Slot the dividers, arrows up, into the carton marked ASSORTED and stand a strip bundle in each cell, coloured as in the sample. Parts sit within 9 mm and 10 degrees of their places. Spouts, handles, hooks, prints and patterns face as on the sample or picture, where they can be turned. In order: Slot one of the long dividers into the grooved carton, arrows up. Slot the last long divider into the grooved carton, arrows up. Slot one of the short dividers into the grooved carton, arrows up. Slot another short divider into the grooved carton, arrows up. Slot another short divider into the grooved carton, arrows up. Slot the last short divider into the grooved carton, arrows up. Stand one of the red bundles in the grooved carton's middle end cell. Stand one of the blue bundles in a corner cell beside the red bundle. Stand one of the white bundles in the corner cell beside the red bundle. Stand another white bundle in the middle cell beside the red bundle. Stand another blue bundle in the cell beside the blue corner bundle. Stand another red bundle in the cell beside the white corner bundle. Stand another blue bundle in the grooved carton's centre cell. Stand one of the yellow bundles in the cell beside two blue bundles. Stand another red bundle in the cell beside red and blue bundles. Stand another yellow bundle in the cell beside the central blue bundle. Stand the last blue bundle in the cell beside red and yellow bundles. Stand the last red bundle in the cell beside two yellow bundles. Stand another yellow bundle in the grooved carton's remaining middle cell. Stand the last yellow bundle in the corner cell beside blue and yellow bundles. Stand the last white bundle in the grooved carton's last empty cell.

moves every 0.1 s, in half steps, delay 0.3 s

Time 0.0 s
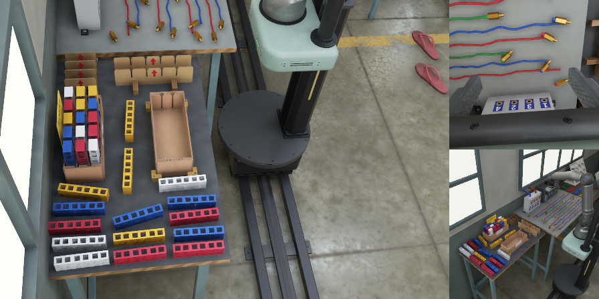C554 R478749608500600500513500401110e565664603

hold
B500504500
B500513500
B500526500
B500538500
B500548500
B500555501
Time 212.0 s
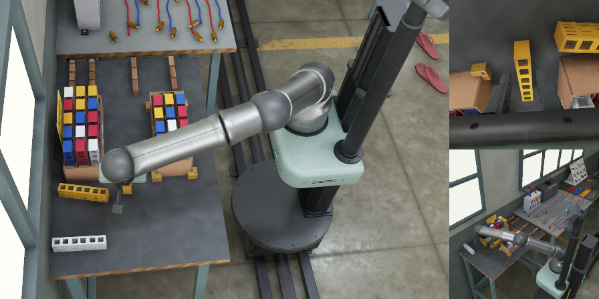C554 R467801436498590543400500495031e552734444

R501538504
R500538500
R500532500
R499518502
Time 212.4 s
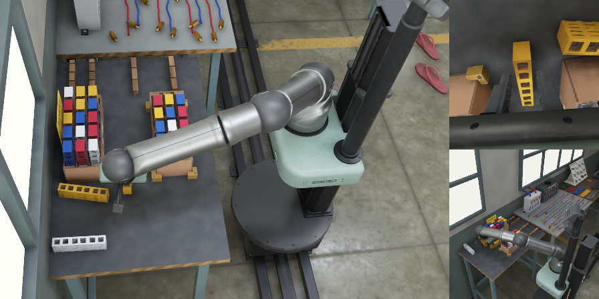C554 R468807439498591542400500496031e552735444

hold
R500500500
R501500498500500500486
hold
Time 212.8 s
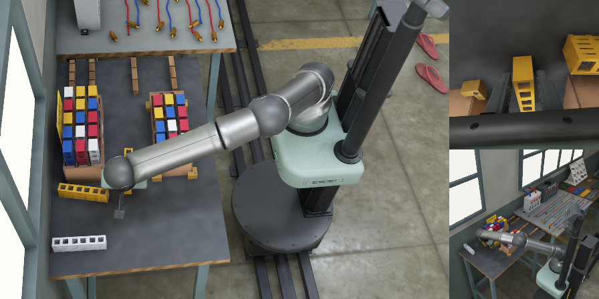C554 R467813439498591542400500496031e551737443

hold
hold
hold
R500500500500500500492
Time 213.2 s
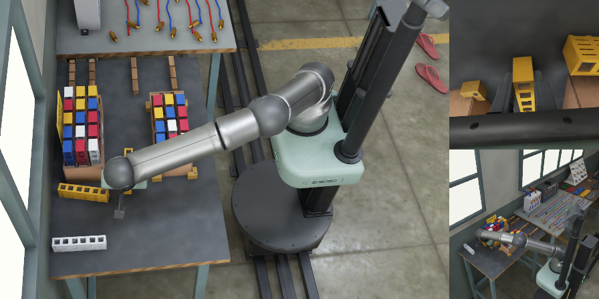C554 R467813439498591542400500496022e552737443

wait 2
R501470504496500499500
R504438509492500498500
R510422525482500499500
R516420541471498499500
R520418551466498497500
R520422551464498495500e525418577
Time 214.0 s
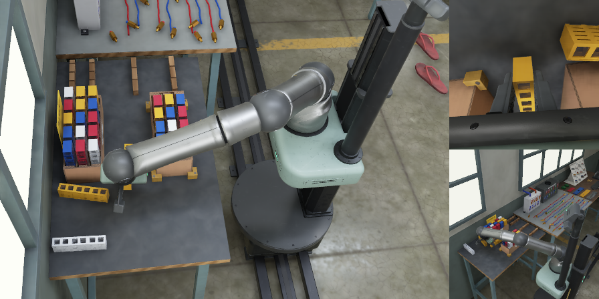C554 R468804441499592538400500495022e554728448

R520422551462498494500e525428579
R520420551462500496500
R519420553464500497500
R520420551464498497500
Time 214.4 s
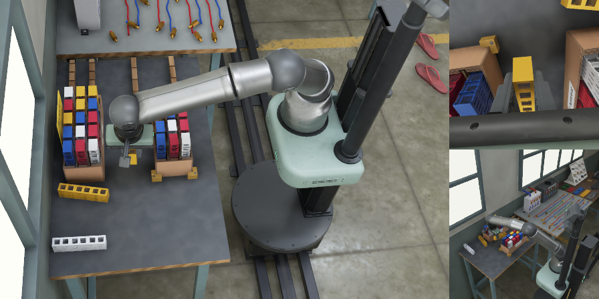C554 R472786452500599512400501494022e560709465

R520424549464498497500
R520432549464498497500
R520442551464498497500
R520450551464498495500
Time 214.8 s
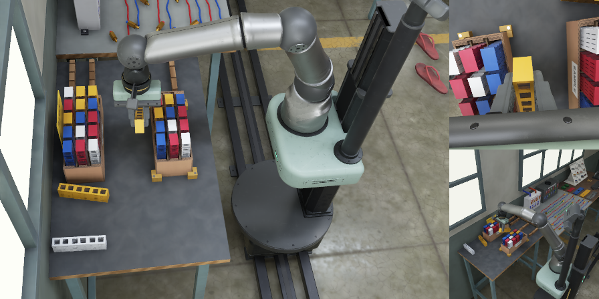C554 R477768463503599483400501492022e565697483

R520462551464498495500
R520474551462498496500
R519482553462498496500
R519486553464498497500
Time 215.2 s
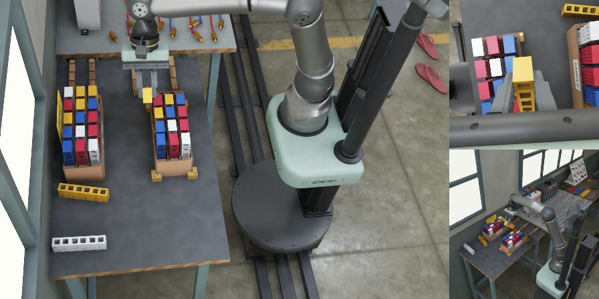C554 R481756474506590456400502490022e568693496

R519490553464498497500
R521494553462498496500
R519504555462498496500
R519510553464498497500
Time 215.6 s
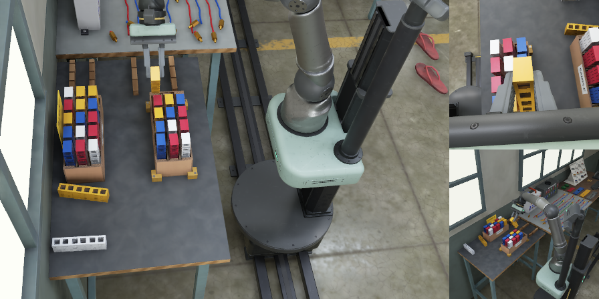C554 R486752486509573433401501488022e566693503

R518516548468500496500
R516516541474500497500
R508510525484498498500
hold
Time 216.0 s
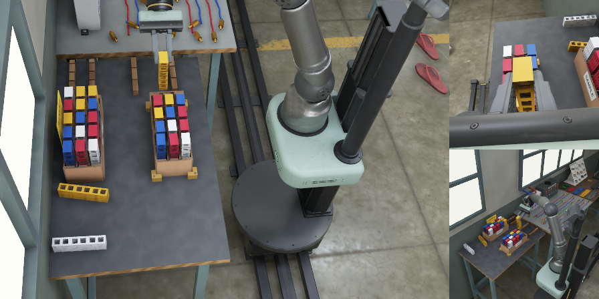C554 R490753498511551415401500487022e558695508

hold
hold
R500528500e495502511
R501558498e486506513
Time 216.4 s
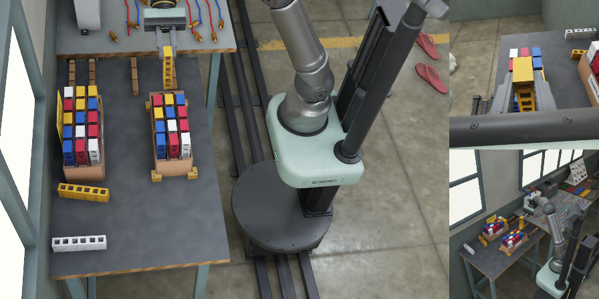C554 R491755502512542410401500487022e555697509

R500568500
R500566500
R502554501
R502542501
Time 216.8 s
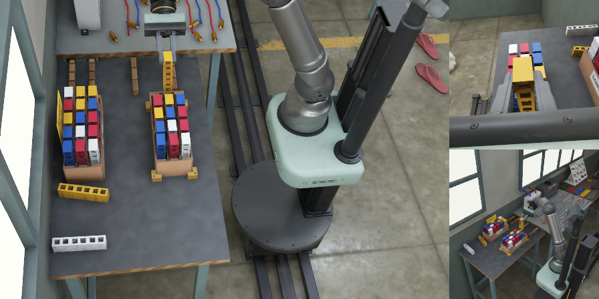C554 R491763502512542410401500487022e551698511

R500546500
R498554499
R500554500
R500550500
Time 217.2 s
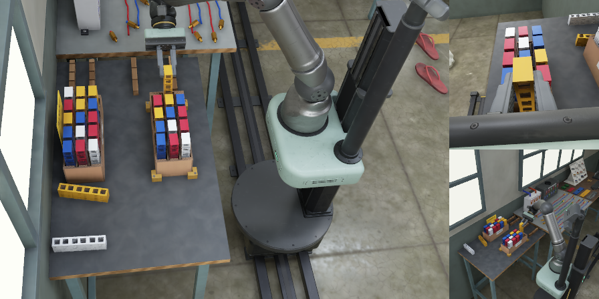C554 R492775502512542410401500487022e546702511

R499542502
R500532500
R500516500
hold
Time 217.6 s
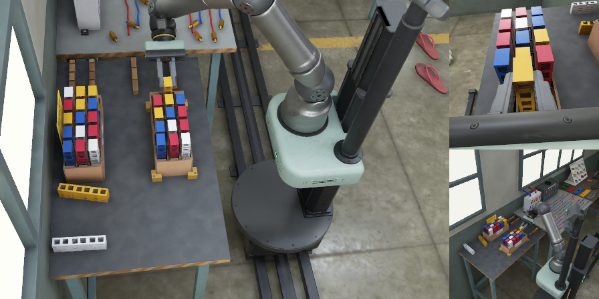C554 R491786502512542410401501487022e540706511

hold
R500500500500500500510
R500500500500500500504
R499488502
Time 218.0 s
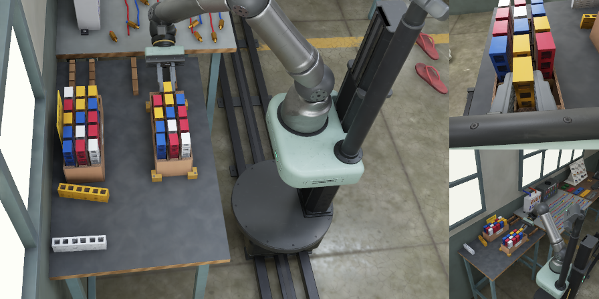C554 R491789502512542410401500487022e539707511

R499464504e518486494
R501436504e533476494
R500414500
R498412493503496503500
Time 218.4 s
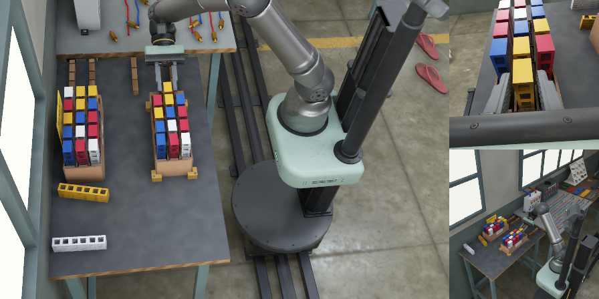C554 R491786503512542410401501487032e540706511

R491428479510492509500
R484454465514488516500
R483480456518482519500
R479494453519480522505
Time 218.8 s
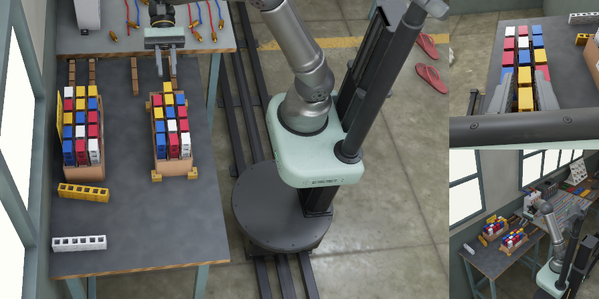C554 R490768501513546412401498484026e551699510

R477498453521482522500
R479500455521482522500
R477500455521482522500
R477500455521482522500
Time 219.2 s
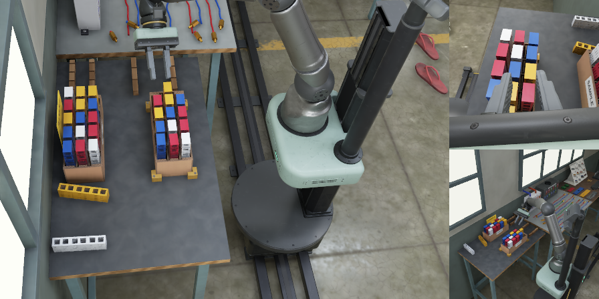C554 R486765490517561422406486469031e555697505

R477500453521482522500
R477504455521482522500
R477508455521482522500
R477516455521482522500
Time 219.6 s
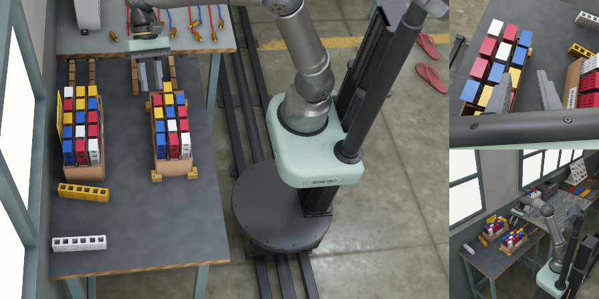C554 R481765480515575436415477453031e557696501

R477522455521480522500
R476524457521482522500
R475526454521482522500e499508463
R475528454521482522500
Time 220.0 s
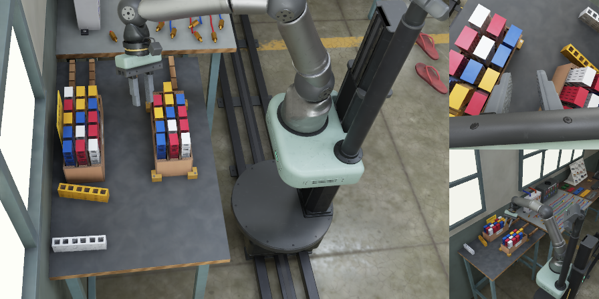C554 R476769470510587451428473437031e558697495

R474530456521482522500
R476528457521482522500
R475530454521482522500
R473528454521480522500
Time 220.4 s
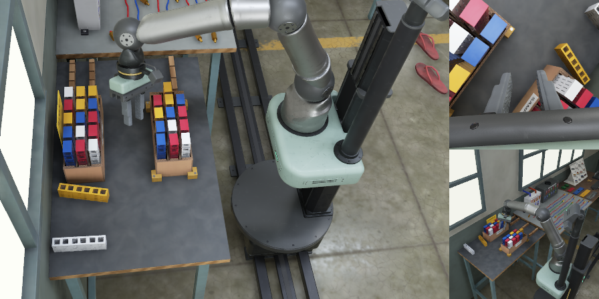C554 R470775460500594467442473423031e558699488

R472528456521482522500
R475530454521482522500
R475532454521482522500
R473534454519482522500
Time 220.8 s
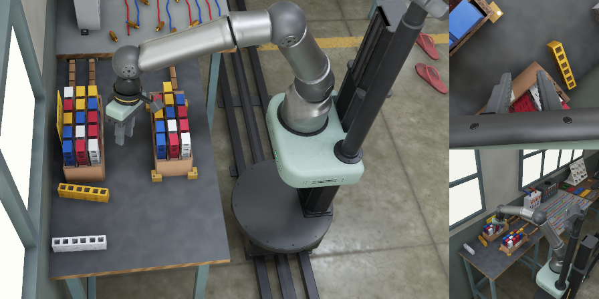C554 R464781450488598482459478412031e557702479

R475538454519482522500
R474544456521482522500
R472548456521482522500
R475550460518484519500
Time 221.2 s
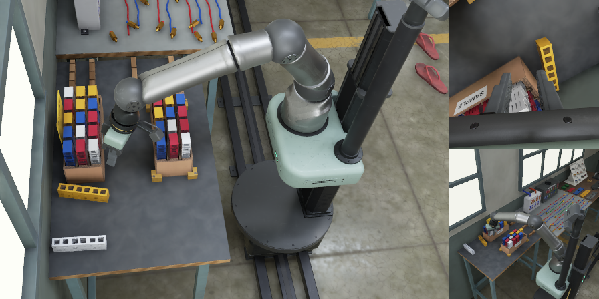C554 R459789440474596494475487404031e557707469

R482546466514486516500
R488532476510490511500
R494514490
R498502499
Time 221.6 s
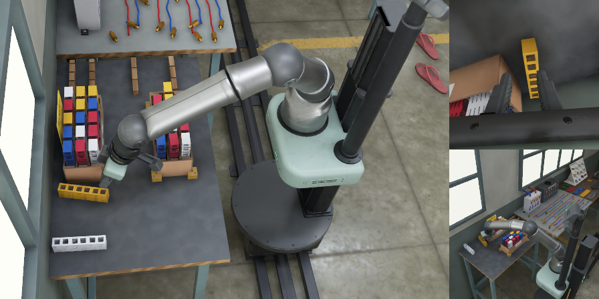C554 R453799431460592503488498401031e557715459

hold
hold
R491512502502500501500
R483526502
R487538501
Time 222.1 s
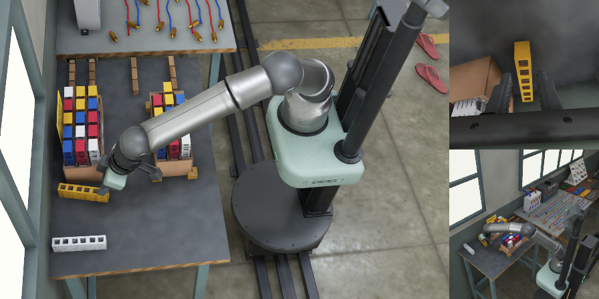C554 R453801429458591504490500400031e556716457

R498538501
R499536502
R499532502
R500518500
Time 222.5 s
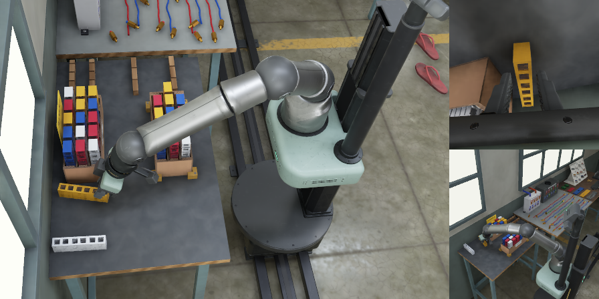C554 R450807430458591505490501400031e553720455

hold
hold
R500500500500500500486
hold
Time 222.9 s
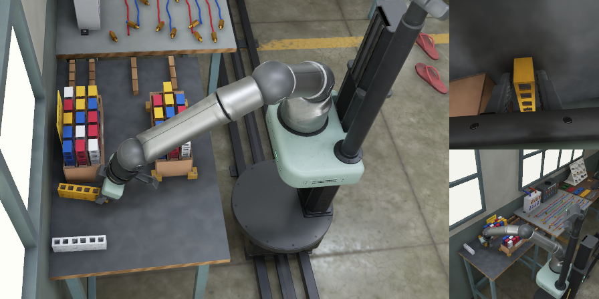C554 R450813430458591505490500400031e552722455

hold
hold
R500500500500500500492
hold
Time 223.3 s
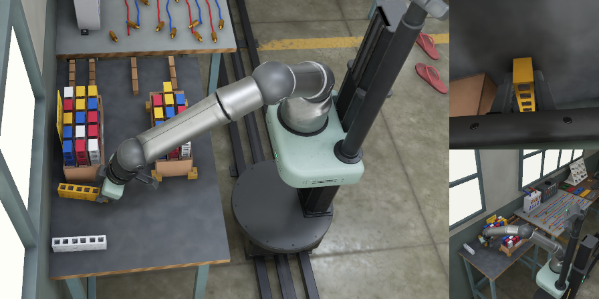C554 R450813430458591505490500400022e552722455

hold
R500470500e510492501
R500436500
R503410503498502499500
R504400507497502497500
R509394513493504494500
R514394518492508492500
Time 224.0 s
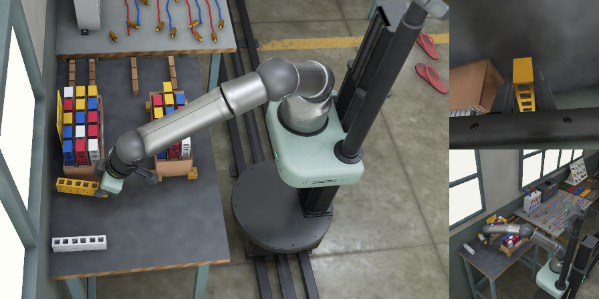C554 R451801430458591504490500401022e555717457

R517396523490510489500
R518400527489510487500
R524408533486512484500
R529418539482516481500
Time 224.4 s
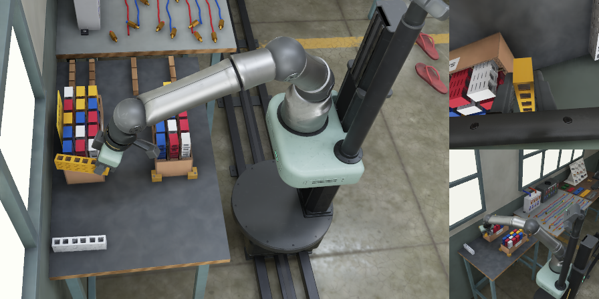C554 R453777434464593501484495401022e558709466

R532436544478518480500
R533456548479518478500
R535470548479520478500
R535476548477520477500
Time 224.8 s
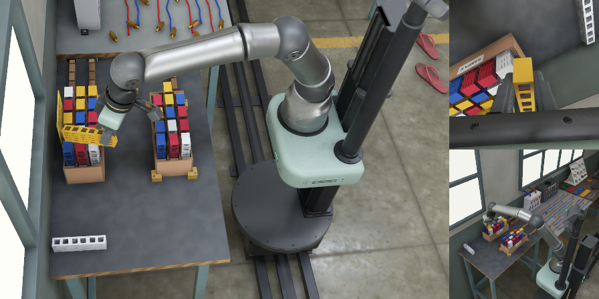C554 R459759442476597491472484405022e559703476

R537480549477520475500
R535482548477518475500
R533484546477518477500e511488530
R535484548477520477500
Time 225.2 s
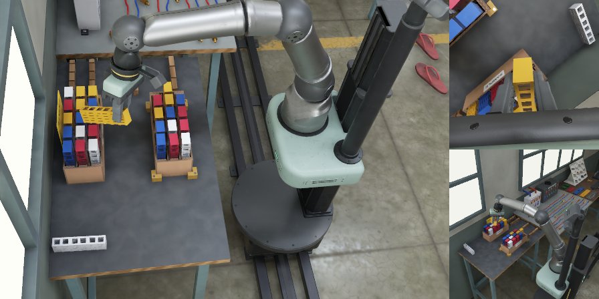C554 R467753453491597477454475415022e561698485

R535484548479520478500
R532484550479520478500
R533486548477518475500
R533486548477518475500
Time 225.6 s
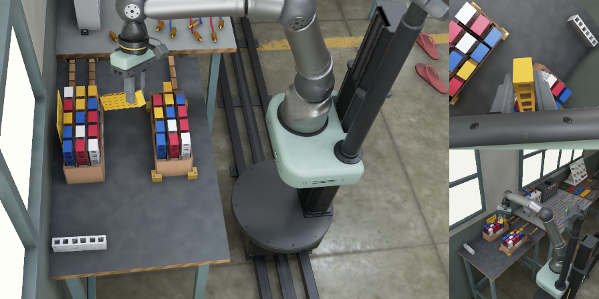C554 R475749464503592461438471427022e564695493

R532484550477520477500
R532482550477520477500
R533484548477518477500
R531486547479518478500
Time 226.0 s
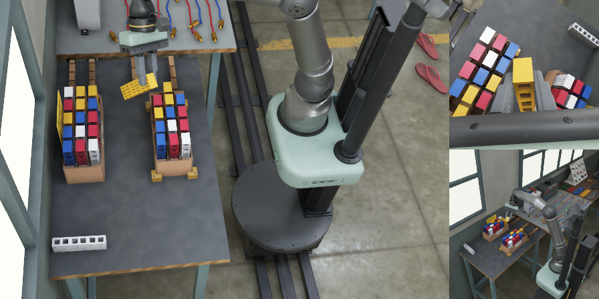C554 R482746475511582444423472443022e566693500

R530486549479520478500
R531490547477520477500
R531498547477518477500
R529510549477518477500
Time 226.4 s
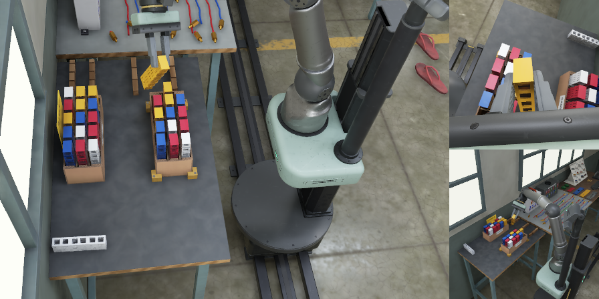C554 R489743486515569429411478460022e568691505

R529532549479518476500
R529550547481518478500
R523554539482514483500
R517546529487510486500
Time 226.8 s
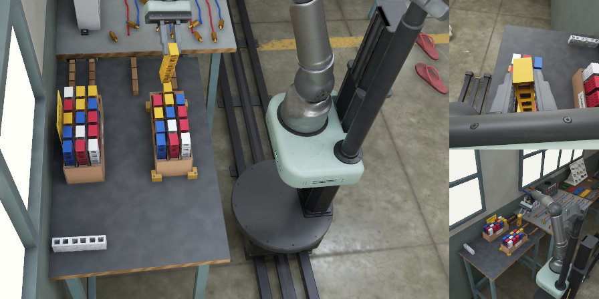C554 R496745497514553416403489477022e567691509

R508528517494506492500
hold
hold
hold
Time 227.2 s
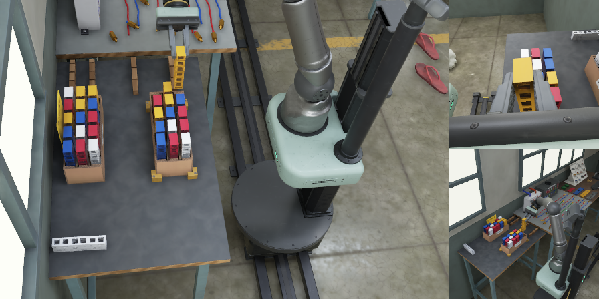C554 R500755503511542410401497486022e563693511

R500528500
R500556500e468514489
R500568500501500498500
R501566498
R500554500
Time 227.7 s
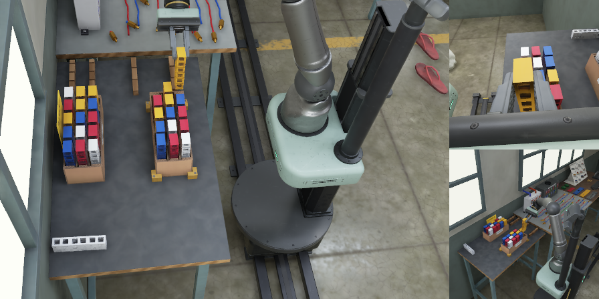C554 R500759503511542410401497486022e559695510

R500542500
R502546501
R500554500
R500556500
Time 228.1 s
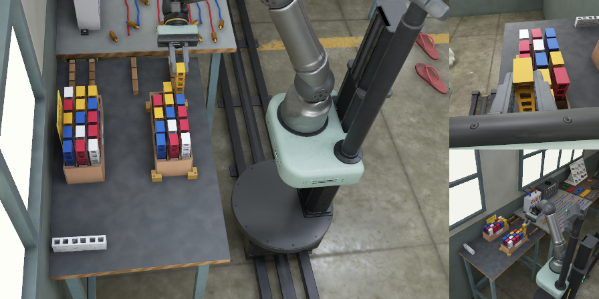C554 R500772503512542410401498486022e552698509

R502552501
R500542500
R499530502
R500516500
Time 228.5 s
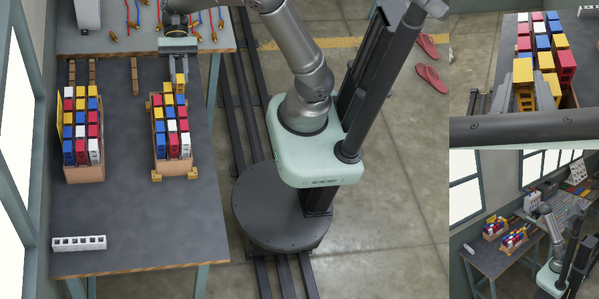C554 R500784503512542410401498486022e545702509

hold
hold
hold
R500500500
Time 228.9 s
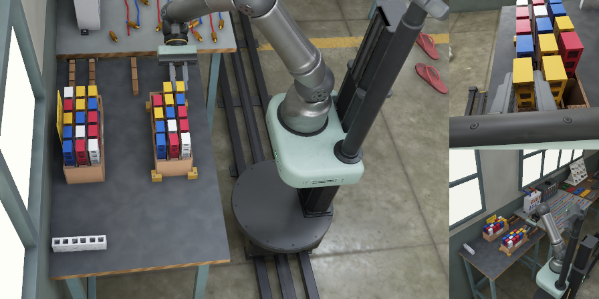C554 R500789503512542410401498486022e542704509

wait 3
R500500500500500500510
R500500500500500500504
R500490500
R499468502
R499440504
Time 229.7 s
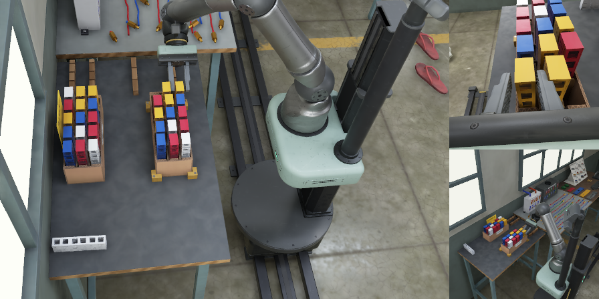C554 R500789503512542410401498486028e542704509

R499416502
R498410491503496503500
R491426471508490510500
R482452450512486516505
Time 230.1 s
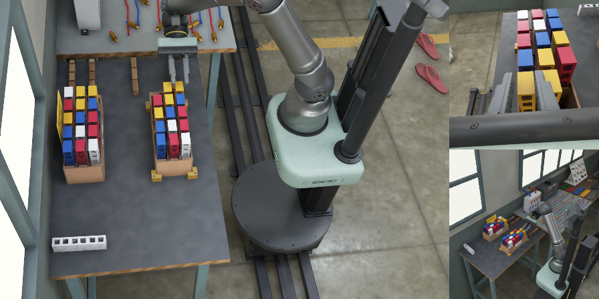C554 R500777504512542410401498486026e550699510

R477478438517482521500
R477494432519480524500
R475500429519478524500
R475498431519478524500
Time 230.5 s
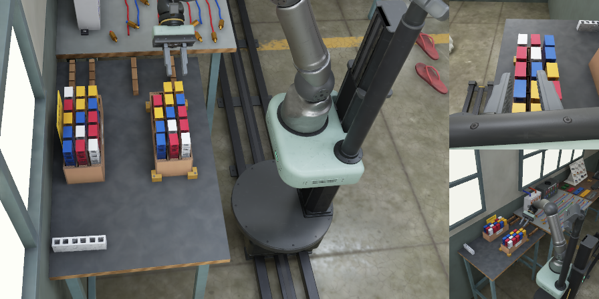C554 R497765494515552416404489475031e560694507

R474498433518480525500e511498472
R474498433518480525500
R472500433521480524500
R472500433521480524500
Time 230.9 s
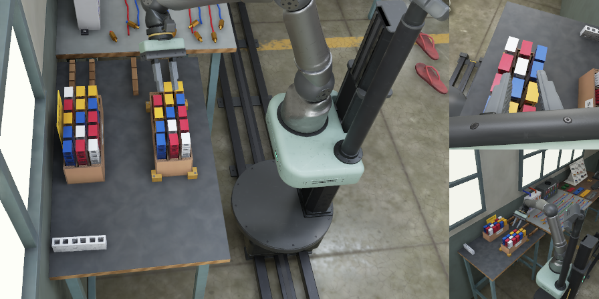C554 R491765479517567428413476457031e564693502

R474500433519480524500
R472504433519480524500
R472508433519480524500
R472514433519480524500
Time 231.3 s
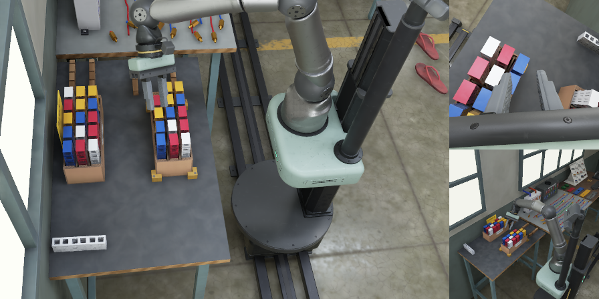C554 R485765464514580442426469440031e564694496

R472522435518480525500
R472528433519478524500
R472530433519478524500
R470534434521480524500
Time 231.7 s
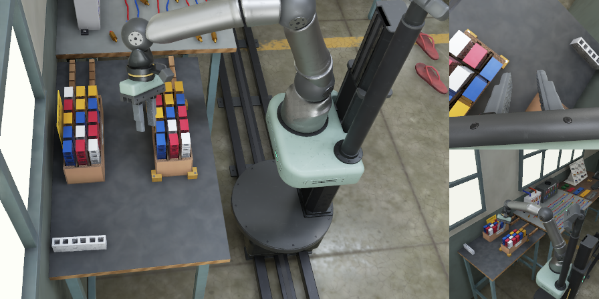C554 R479768449507589456443467425031e562697488

R470536434520480526500
R470536432518480525500e492530442
R470534432519480524500
R470534432519480524500
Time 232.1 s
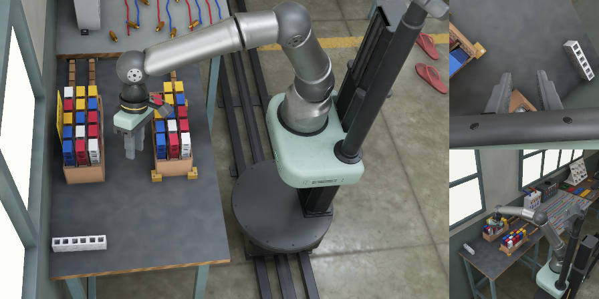C554 R472775434496595470463471412031e560702478

R470534434519480524500
R470538434519480524500
R470544434518478525500
R470546434518478525500
